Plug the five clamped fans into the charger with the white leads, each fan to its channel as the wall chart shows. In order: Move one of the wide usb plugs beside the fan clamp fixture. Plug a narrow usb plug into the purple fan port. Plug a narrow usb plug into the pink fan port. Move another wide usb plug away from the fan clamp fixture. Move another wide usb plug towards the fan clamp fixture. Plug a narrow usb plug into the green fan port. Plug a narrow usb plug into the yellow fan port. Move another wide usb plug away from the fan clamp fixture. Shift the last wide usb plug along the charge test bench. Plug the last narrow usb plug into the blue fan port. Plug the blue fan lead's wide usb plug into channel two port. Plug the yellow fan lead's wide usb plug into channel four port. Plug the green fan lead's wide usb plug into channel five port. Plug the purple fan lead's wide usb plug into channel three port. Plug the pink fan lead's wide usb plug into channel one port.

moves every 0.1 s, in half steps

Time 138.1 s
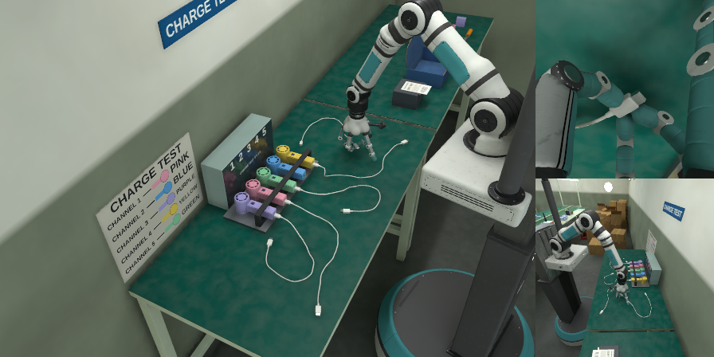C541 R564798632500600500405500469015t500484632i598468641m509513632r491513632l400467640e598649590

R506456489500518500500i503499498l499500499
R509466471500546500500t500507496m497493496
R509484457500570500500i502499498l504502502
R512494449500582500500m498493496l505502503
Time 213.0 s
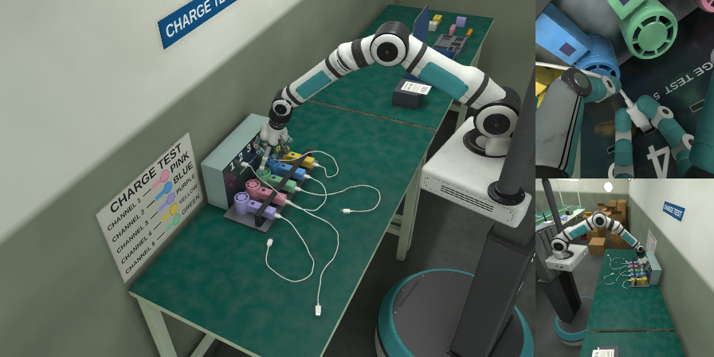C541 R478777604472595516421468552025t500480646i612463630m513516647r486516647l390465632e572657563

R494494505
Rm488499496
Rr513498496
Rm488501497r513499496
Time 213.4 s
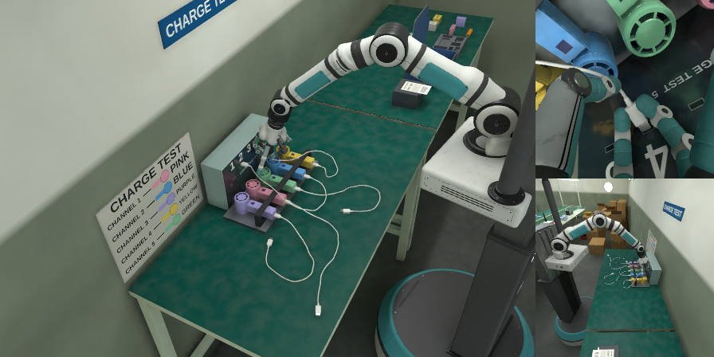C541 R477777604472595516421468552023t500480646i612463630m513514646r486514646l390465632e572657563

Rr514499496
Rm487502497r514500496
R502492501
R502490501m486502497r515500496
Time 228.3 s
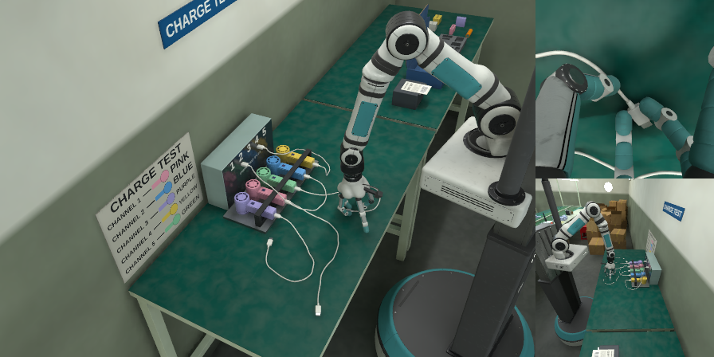C541 R551803550509600499401509513029t500479644i608465634m515518645r486518645l393465635e577643545

R506498500i494502505l505501504
R504496499i494502505r503499500l505502504
R504492499i494502504l504501503
R502490501i494502504l502501501
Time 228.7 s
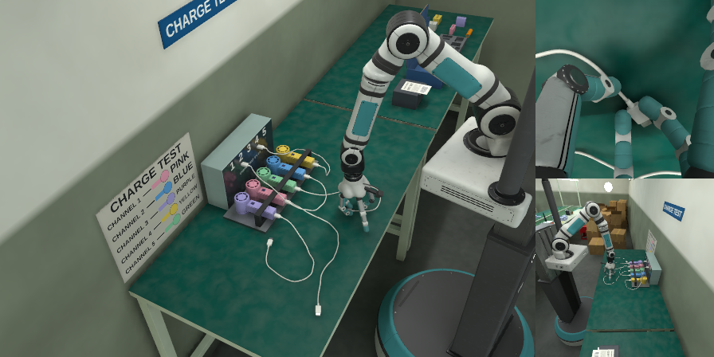C541 R552802550510600499401510513027t500480644i601467639m515517645r485517646l398467639e577642545

R502486501r503499499
R502484501i495502503l501501501
R503480499l504501503
R504476499l504501503
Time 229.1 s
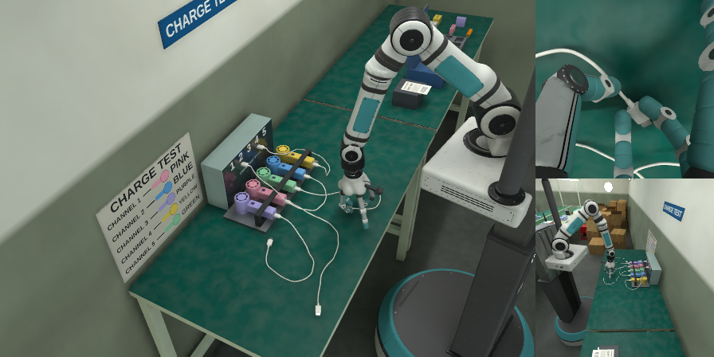C541 R552798549510600499401510513027t500480644i596469642m515517645r486517645l400468640e579640545

R502472501i497501501l500499500
R502472501l498499498
R502482501
Rl498500499
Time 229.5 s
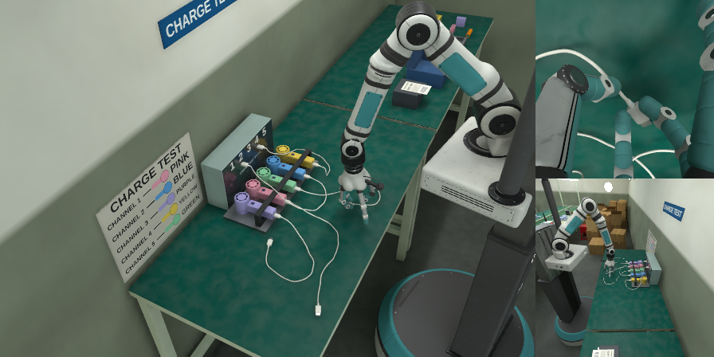C541 R552794550510600499401510513027t500480644i593470643m515517645r486517645l402468641e582637544

hold
hold
Rl497499498
hold
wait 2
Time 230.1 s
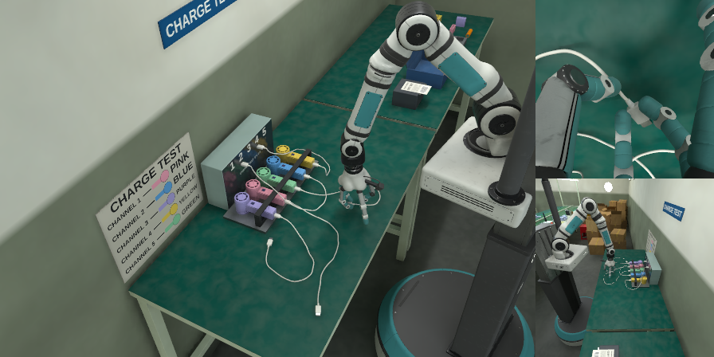C541 R552794550510600499401510513027t500480644i593470643m515517645r486517645l398467639e582637544

hold
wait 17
R500478506
R496456518
R486446550499496504500
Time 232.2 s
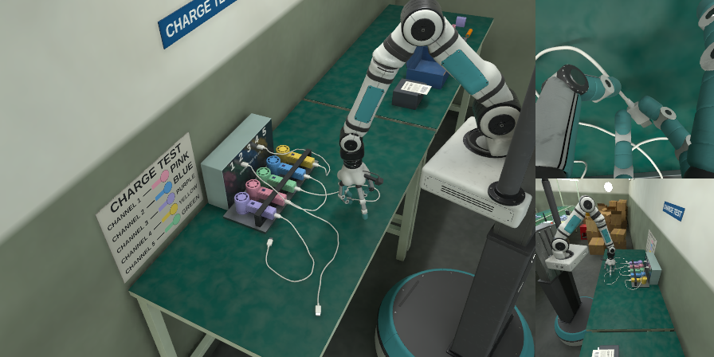C541 R551788552509600499401509512027t500480644i593470643m515517645r486517645l398467639e585634545

R477448581499492504500
R467454603501488504500
R463460612501486503500
R461472616502484501500
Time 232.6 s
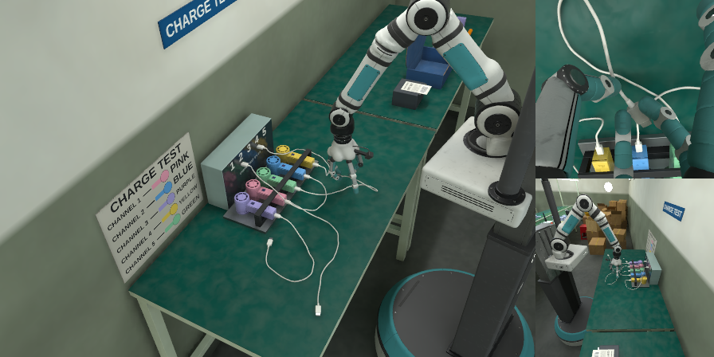C541 R543779574507600499400507503027t500480644i593470643m515517645r486517645l398467639e591631553

R461484618500484500500
R461496618500482500500
R461500618502482501500
R461502618502480501500
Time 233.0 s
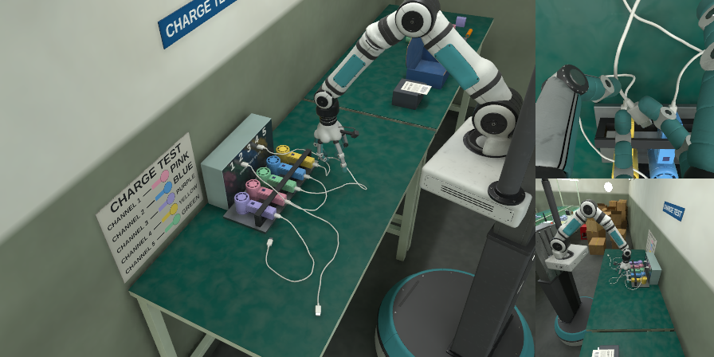C541 R534779600507600499401507490027t500480644i593470643m515517645r486517645l398467639e588638565

R462502614502480501500
R466502600502482501500
R472502581504484501500
R477510552504488501500
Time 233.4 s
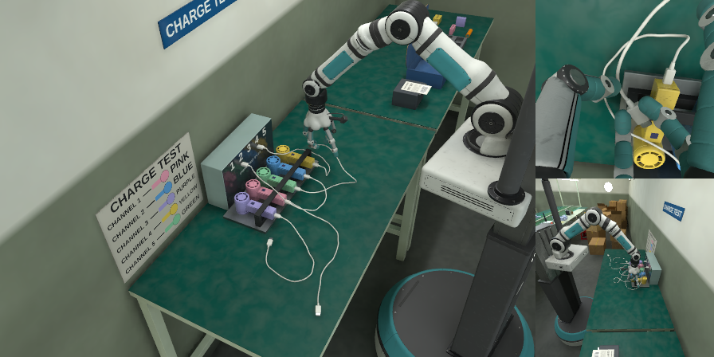C541 R527780620507600501403507477027t500480644i593470643m515517645r486517645l398467639e585648575

R479516527
R479522508502498501500
R482522498
R490514497
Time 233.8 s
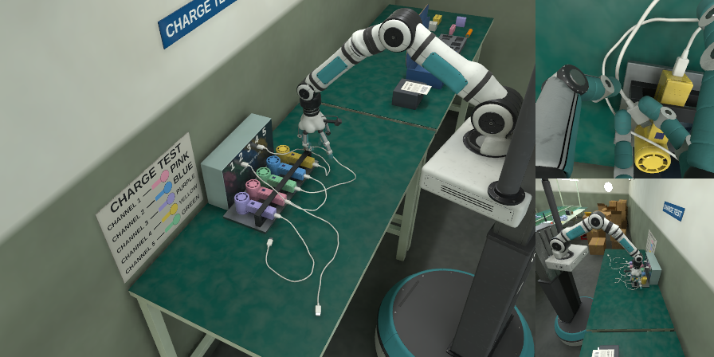C541 R523785621507600502403508475027t500480644i593470643m515517645r486517645l398467639e581654577

hold
hold
R503498499
hold
hold
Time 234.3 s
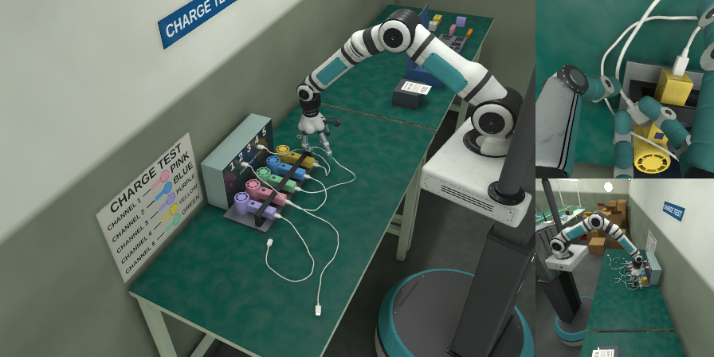C541 R522785621507600502403507475027t500480644i593470643m515517645r486517645l398467639e581654577

hold
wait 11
R502502501
R502508501
R502510501
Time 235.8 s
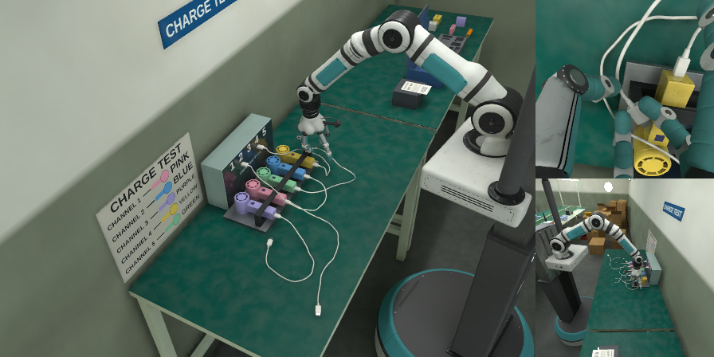C541 R522786621507600502403507475027t500480644i593470643m515517645r486516645l398467639e581655577

R502506501
R504504499
R504504499
R504504499
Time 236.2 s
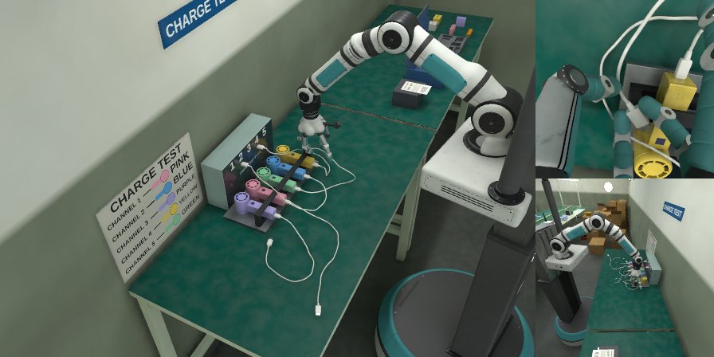C541 R522787621507600502403507476026t500480644i593470643m515516645r486515645l398467639e580656577

hold
hold
R502500501
R502498501
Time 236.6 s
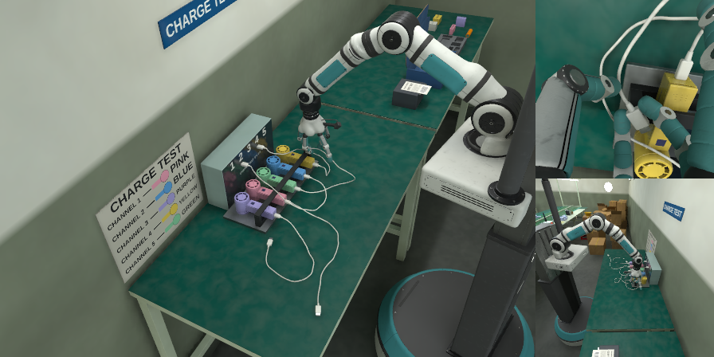C541 R522788621507600502403507476026t500480644i593470643m515516645r486515645l398467639e580656577

R502494501
R503488499
R503482499
R504478501
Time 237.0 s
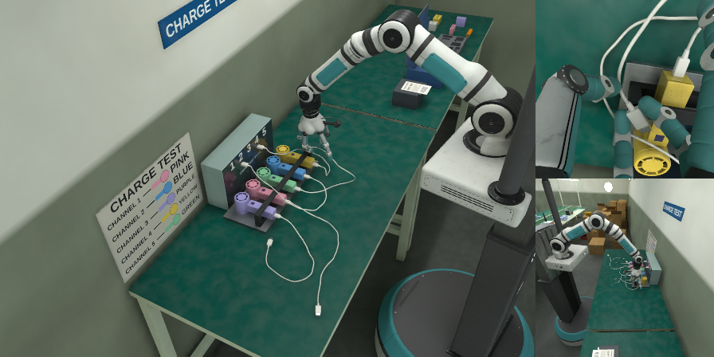C541 R522785621507600502403507475026t500480644i593470643m515516645r486515645l398467639e581655577

R504480501
R502486501
hold
hold
hold
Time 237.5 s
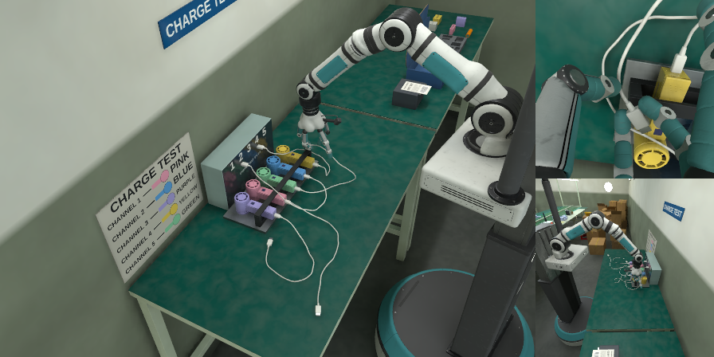C541 R522783621507600502403507475026t500480644i593470643m515516645r486516645l398467639e582653576

hold
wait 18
R495492496503508505500
R484484491505520512500
R468474482508536521500
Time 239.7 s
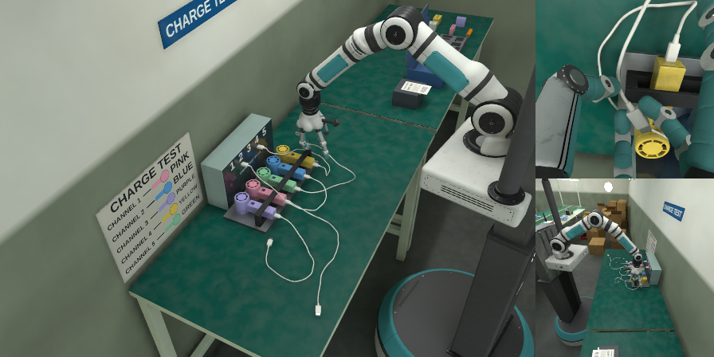C541 R519781620502600504401502486026t500480644i593470643m515516645r486516645l398467639e582652575

R457468476510548528500
R450462474509556532500
R447462475504556535500
R448470477500548532500
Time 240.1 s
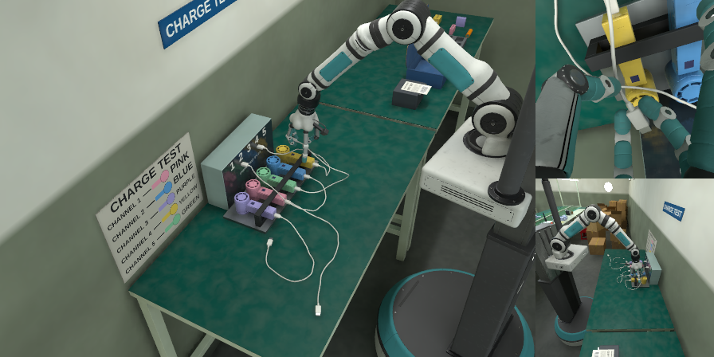C541 R507774615482597513405479524026t500480644i593470643m515516645r486516645l398467639e584645569

R452480481500538527500
R452490485498528518500
R451498489498518512500
R452506493499508508500
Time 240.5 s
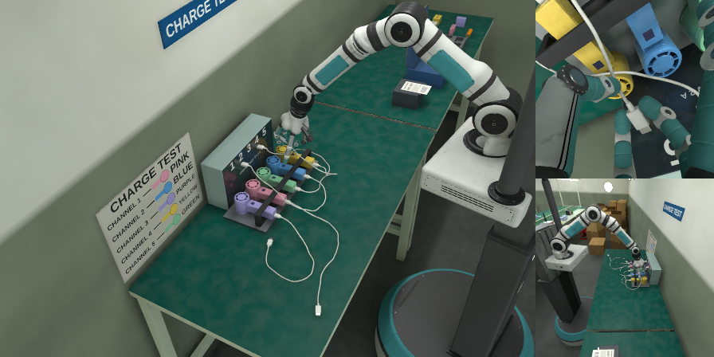C541 R496773612473595516415468542026t500480644i593470643m515516645r486516645l398467639e582645566

R457512497
R467512498
R479508502500500500500
R483506507
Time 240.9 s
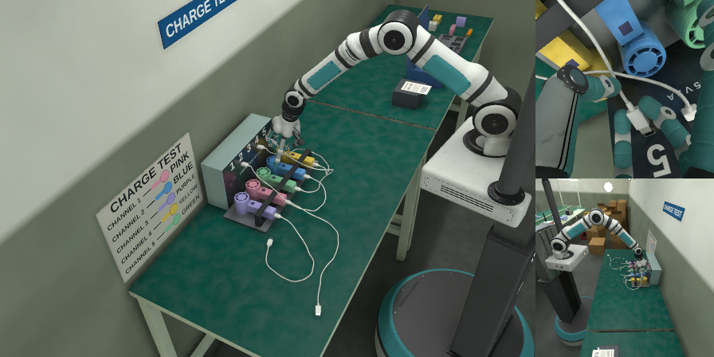C541 R489776612472595517415468542026t500480644i593470643m515516645r486516645l398467639e578651566

R487506508
R492504506
R499500502
hold
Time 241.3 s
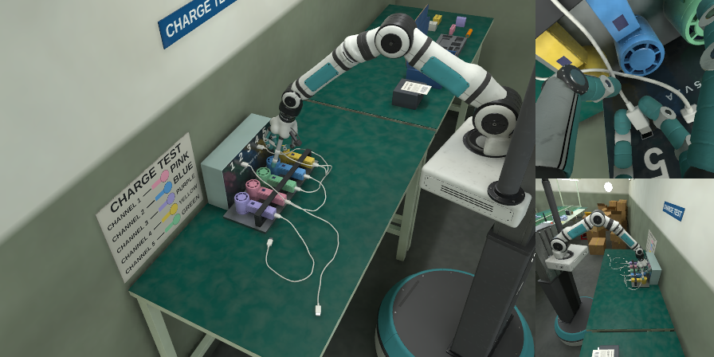C541 R487777613472595517415468542026t500480644i593470643m515516645r486516645l398467639e576653567

hold
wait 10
R501500504
R498500508501502503500
R497502510
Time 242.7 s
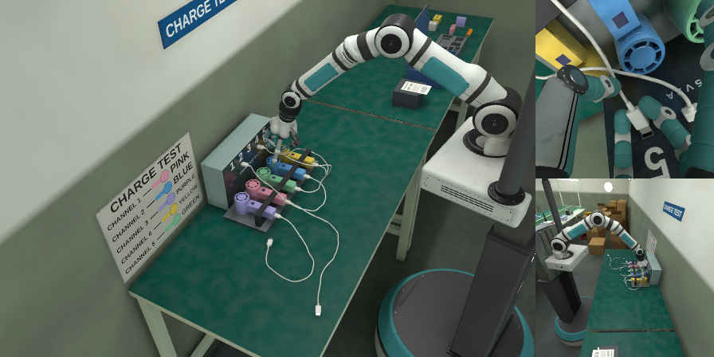C541 R487777614472594517415467542026t500480644i593470643m515516645r486516645l398467639e576654568

R498500508499502502500
R498500508
R498498506
R499498504
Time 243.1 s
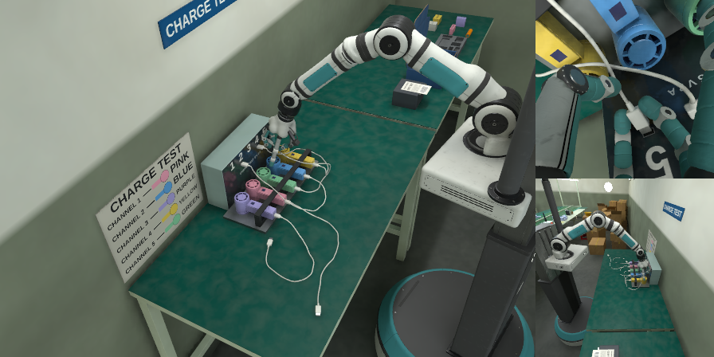C541 R485777615471594517416467543026t500480644i593470643m515516645r486516645l398467639e576655568

R497496503
hold
hold
hold
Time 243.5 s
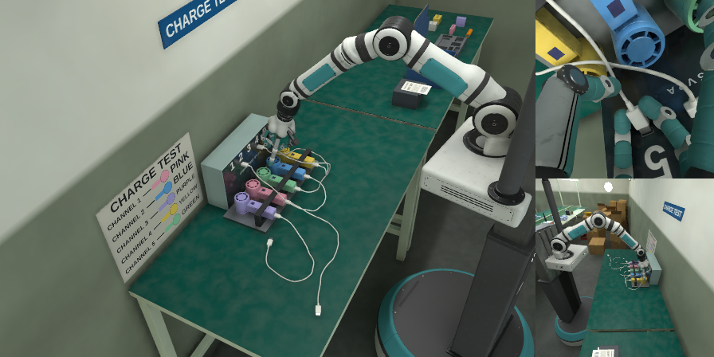C541 R485777616471594517416467543026t500480644i593470643m515516645r486515645l398467639e575656568

Rt500501500
hold
hold
R499496502t500503498i502499499m495497498r505498498l499500499
R497494503t500512493i504499498m490490494r510491494l498499498
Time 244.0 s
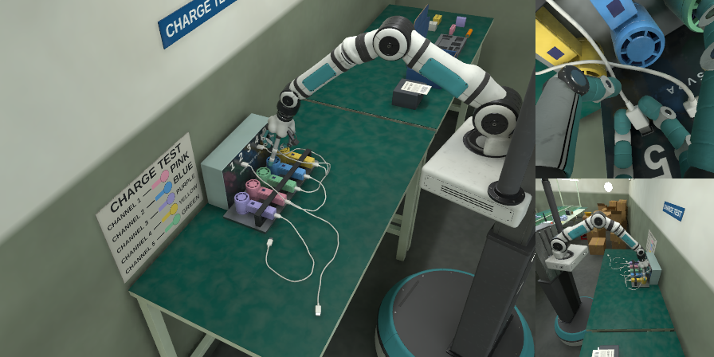C541 R485777616471594517416467543025t500481644i593470643m515516645r486515645l398467639e575656568

Rt500522486i502499499m485483487r515484487l499500499
R499496502t500522485i499500501m483483485r516483486l499500499
Rt500516489i496501502m483485486r516486487l499500499
R502496501501500503500t500510493i495502503m485490490r514491491l499499499
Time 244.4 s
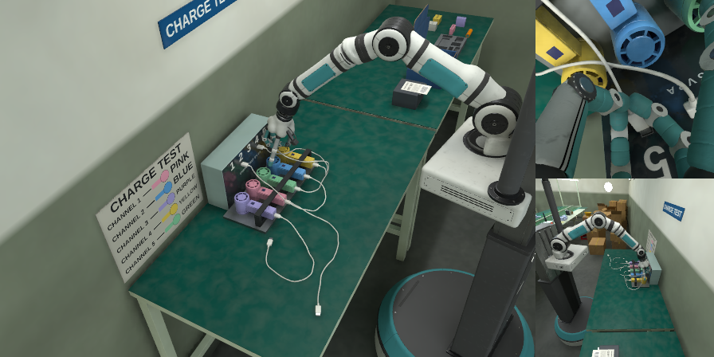C541 R484778616472594517416467543000t500496635i594469643m507501637r493501637l402468641e575656569

Rt500506497m492498498r508498498
Rt500504499i497501502m494499499r507499499l497499498
Rt500484511i522493485m504513509r496514509l484495487
Rt500485509m505512508r495512508l483495486
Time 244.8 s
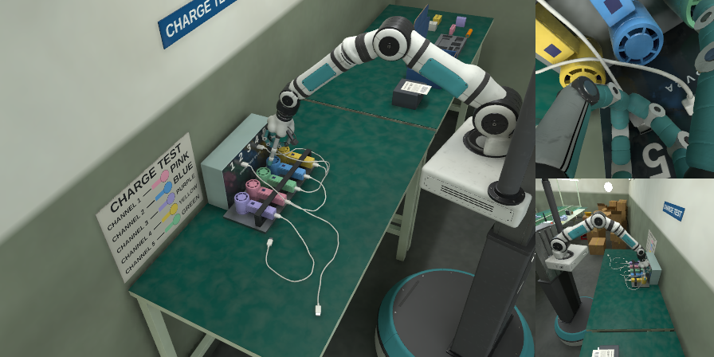C541 R484777616471594517416466543000t500494640i595470643m508504640r492503640l401468640e575656568

Ri517494487r495512506
R497492503i506498494m504512505r496512505
R494492505r497512505l496499496
Rm500503501r500514505l496499496
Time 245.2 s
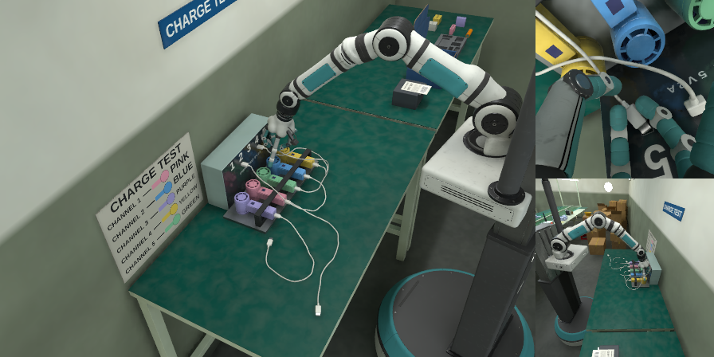C541 R484777616471594517416466543021t500481647i612464630m512517647r486508644l390465632e575656569

Rm500499500r501515505
Rr501511502
R499496502m499499499r502509501
Rr503508501
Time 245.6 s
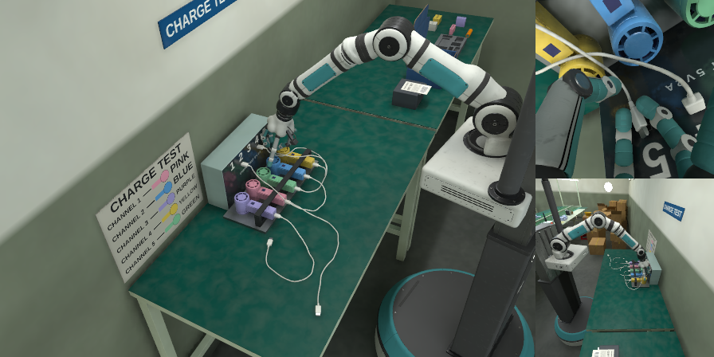C541 R484777616470594517417466543025t500481647i612464629m512516647r486517648l390465632e575656569

Rr503507501
Rr503507500
Rr503506500
hold
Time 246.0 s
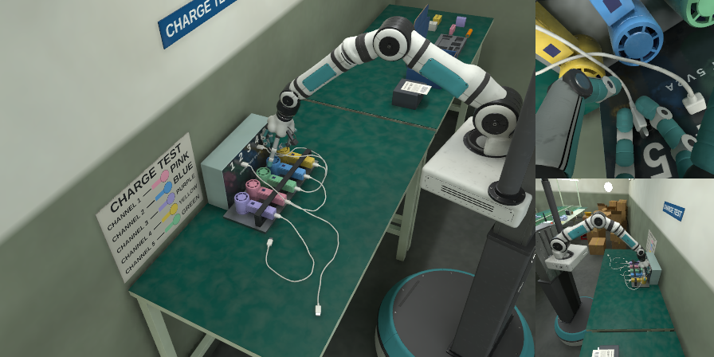C541 R484777616470594518417465543024t500481647i612464629m512516646r488517647l390465632e575656569

R499494502t500497500m501503500r501508500
R501496503498500499500r501509500
R504496501497502503500m501503500
R503496503500504506500t500497500m502504500r498510500
